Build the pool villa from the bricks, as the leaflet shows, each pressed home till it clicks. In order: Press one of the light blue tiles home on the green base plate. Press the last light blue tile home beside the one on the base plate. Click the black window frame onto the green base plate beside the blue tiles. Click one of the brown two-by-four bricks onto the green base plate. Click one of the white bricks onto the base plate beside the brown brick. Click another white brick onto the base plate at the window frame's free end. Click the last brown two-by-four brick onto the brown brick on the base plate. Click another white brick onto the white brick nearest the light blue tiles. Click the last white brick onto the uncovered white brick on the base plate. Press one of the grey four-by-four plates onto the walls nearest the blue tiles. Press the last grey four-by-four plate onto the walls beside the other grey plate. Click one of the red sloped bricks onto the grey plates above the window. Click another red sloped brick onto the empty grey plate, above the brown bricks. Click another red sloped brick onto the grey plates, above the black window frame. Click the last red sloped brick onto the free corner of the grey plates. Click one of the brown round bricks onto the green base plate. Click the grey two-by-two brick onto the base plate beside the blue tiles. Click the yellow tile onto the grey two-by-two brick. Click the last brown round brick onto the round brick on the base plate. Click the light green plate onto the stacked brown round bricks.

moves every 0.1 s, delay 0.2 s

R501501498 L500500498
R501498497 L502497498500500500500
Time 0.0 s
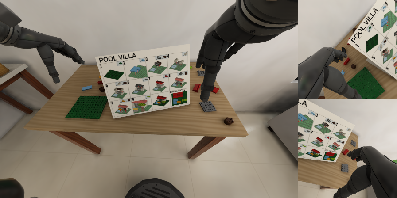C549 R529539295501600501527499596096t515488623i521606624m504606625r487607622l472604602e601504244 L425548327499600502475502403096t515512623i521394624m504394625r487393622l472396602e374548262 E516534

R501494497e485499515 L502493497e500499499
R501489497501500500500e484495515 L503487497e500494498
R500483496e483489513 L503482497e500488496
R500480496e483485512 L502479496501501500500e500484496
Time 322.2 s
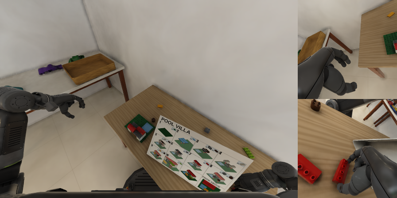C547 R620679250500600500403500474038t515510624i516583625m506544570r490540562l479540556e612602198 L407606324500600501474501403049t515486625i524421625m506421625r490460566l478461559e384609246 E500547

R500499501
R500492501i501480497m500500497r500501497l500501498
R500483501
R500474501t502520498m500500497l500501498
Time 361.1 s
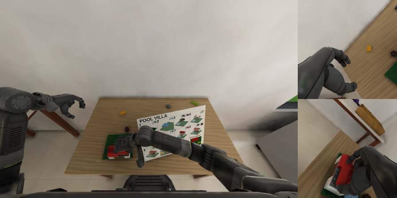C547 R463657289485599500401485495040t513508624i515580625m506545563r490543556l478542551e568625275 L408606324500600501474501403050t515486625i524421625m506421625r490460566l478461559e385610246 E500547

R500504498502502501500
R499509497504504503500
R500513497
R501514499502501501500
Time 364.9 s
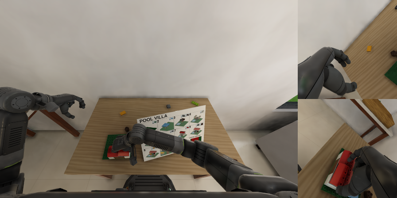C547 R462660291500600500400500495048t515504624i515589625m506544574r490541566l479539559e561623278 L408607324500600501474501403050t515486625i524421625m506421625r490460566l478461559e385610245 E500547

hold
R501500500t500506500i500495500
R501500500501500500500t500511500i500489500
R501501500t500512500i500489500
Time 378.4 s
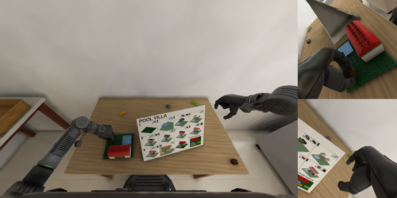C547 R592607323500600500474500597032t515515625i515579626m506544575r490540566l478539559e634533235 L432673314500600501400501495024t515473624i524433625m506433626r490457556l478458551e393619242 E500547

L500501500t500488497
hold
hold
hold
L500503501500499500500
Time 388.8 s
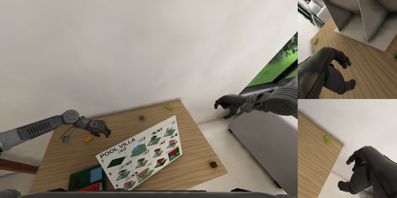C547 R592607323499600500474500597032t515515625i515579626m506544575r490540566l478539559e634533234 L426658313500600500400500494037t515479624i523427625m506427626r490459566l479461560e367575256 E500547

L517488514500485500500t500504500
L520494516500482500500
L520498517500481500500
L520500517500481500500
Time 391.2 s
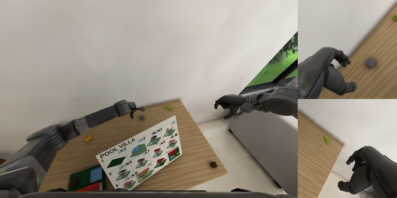C547 R592607323499600500474500597032t515515625i515579626m506544575r490540566l478539559e634533234 L472651352501600500499500400048t515485625i523422625m506422626r490459566l479461560e403602286 E500547

L519509516501482500500e538507513
L516520513501484500500
L513529510500487500500
L507531506500492500500
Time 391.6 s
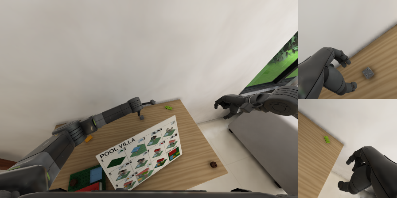C547 R592607322499600500474500597032t515515625i515579626m506544575r490540566l478539559e634533234 L480653359500600500526500403048t515485625i523422625m506422626r490459566l479461560e418605293 E500547

L503527503
L500522500
L499516499
L499508499
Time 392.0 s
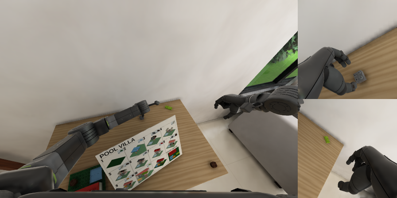C547 R592607322499600500474500597032t515515625i515579626m506544575r490540566l478539559e633533234 L484665362500600500539500408048t515485625i523422625m506422626r490459566l479461560e429609293 E500547

hold
hold
hold
hold
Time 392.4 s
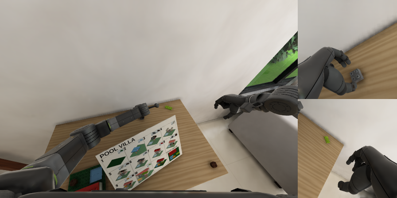C547 R592607322499600500474500597032t515515625i515579626m506544575r490540566l478539559e634533234 L484670362500600500538500408048t515485625i523422625m506422626r490459566l479461560e430611292 E500547

hold
L499498499
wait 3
L498509500
L498519501
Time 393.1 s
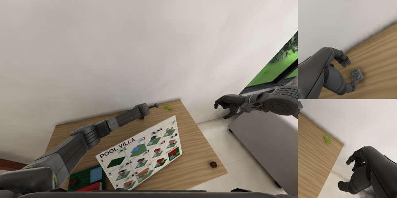C547 R592607322499600500474500597032t515515625i515579626m506544575r490540566l478539559e634533234 L484670362500600500538500408048t515485625i523422625m506422626r490459566l479461560e430611292 E500547

L499522500e507502499
L499516500
L499511500
L499508499
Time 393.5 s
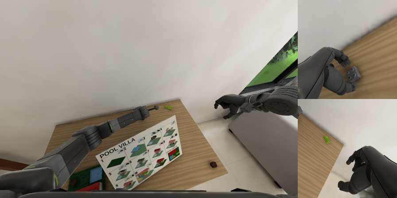C547 R592607322499600500474500597032t515515625i515579626m506544575r490540566l478539559e634533234 L484677362500600500538500408048t515485625i523422625m506422626r490459566l479461560e432612291 E500547

hold
L499500500
hold
hold
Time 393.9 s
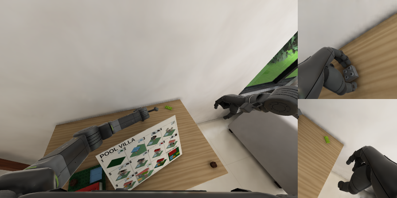C547 R592607322499600500474500597032t515515625i515579626m506544575r490540566l478539559e634533234 L484680362500600500538500408048t515485625i523422625m506422626r490459566l479461560e433613290 E500547

Lt500496500i500503500m500503500
Lt500493500i500505500m500505500
Li500505500m500505500
Lt500495500i500505500m500506500
Lt500495500i500505500m500506500
Lt500495500i500505500m500506500
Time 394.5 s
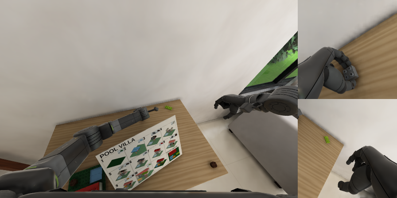C547 R592607322499600500474500597032t515515625i515579626m506544575r490540566l478539559e634533234 L484680362500600500538500408037t515479625i523427625m506427626r490459566l479461560e433612290 E500547

Lt500495500i500505500m500506500
Lt500499500i500505500m500501500
Lt500494499i500502500m500502499
L499500499t501487497i500504499m500505498r500500498l500500498
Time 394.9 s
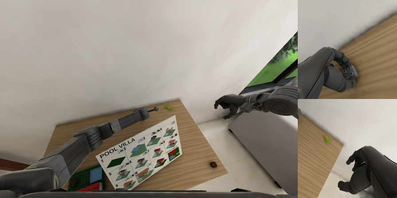C547 R592607322499600500474500597032t515515625i515579626m506544575r490540566l478539559e634533234 L484680362500600500538500408029t515476625i524432626m506432626r490459566l479461560e433612290 E500547

Lt502481495i499506498m499508497r500500497
Lt502481494i499508497m499509496l501500497
Lt502481494i499509497m499510496r500500497l501499497
Lt501482495r500500497
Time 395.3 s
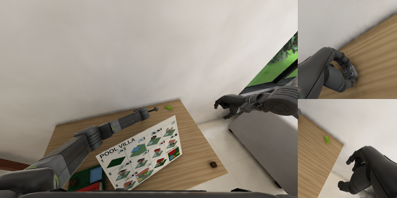C547 R592607322499600500474500597032t515515625i515579626m506544575r490540566l478539559e634533234 L484680362500600500538500408027t515474625i524432626m506432626r490459564l479461558e433613290 E500547

Lm500510497l500500498
Lr500500497l500500498
hold
L499498500t501481495r500499497l500499498
L500491500
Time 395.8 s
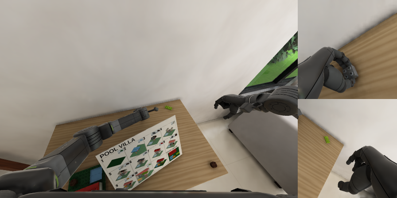C547 R592607322499600500474500597032t515515625i515579626m506544575r490540566l478539559e634533234 L484680362500600500538500408026t515474624i524433625m506433625r490460560l479460554e433613290 E500547

L499482499
L495472497500502501500r500499498l500499498
L487466493500504501500
L474468485500508500500
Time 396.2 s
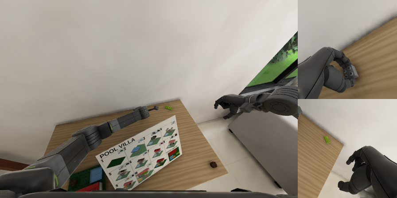C547 R592607322499600500474500597032t515515625i515579626m506544575r490540566l478539559e634533234 L484675362500600500538500408026t515474624i524433625m506433625r490459558l478459553e431612291 E500547

L461475477500511499500e443490486
L453482472500514500500e437486480
L450484470500515500500e436482474
L452485470499515500500e440478470
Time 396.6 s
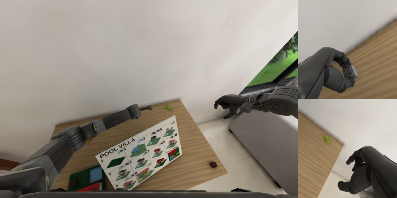C547 R592607322499600500474500597032t515515625i515579626m506544575r490540566l478539559e634533234 L472663355500600501526501403026t515474624i524433625m506433625r490458556l478458551e415609288 E500547

L452485470499515500500e443472467
L452485471499515500500
L451485470499515500500
L451485471499515499500
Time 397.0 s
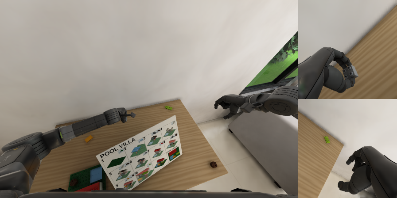C547 R592607323499600500474500597032t515515625i515579626m506544575r490540566l478539559e634533234 L452657343499600501504501400026t515474624i524433625m506433625r490458556l478458551e390600276 E500547

L453486472500515499500
L459489476500513500500
L466494480499510500500
L479501487499507500500
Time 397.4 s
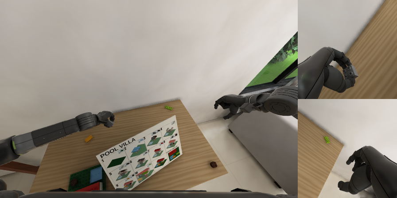C547 R592607323499600500474500597032t515515625i515579626m506544575r490540566l478539559e634533234 L433651331500600501482501402026t515474624i524433625m506433625r490458556l478458551e371583260 E500547

L487506493500504500500
L495506498
L498502500
hold
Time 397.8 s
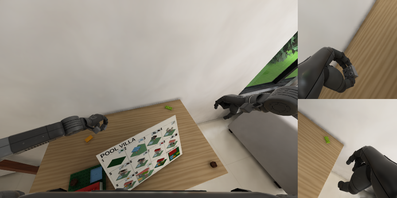C547 R592607323499600500474500597032t515515625i515579626m506544575r490540566l478539559e634533234 L424652326500600501474500404026t515474624i524433625m506433625r490458556l478458551e366574251 E500547

hold
hold
hold
L501500502
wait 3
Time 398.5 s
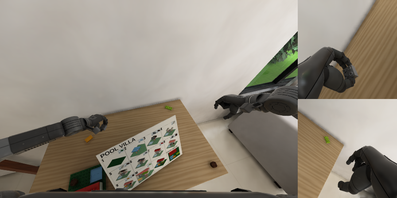C547 R592607323500600500474500597032t515515625i515579626m506544575r490540566l478539559e634533234 L425652326500600500474500404026t515474624i524433625m506433625r490458556l478458551e366574251 E500547

B500500501
B500500510
B500499527
B500498545
B500498557
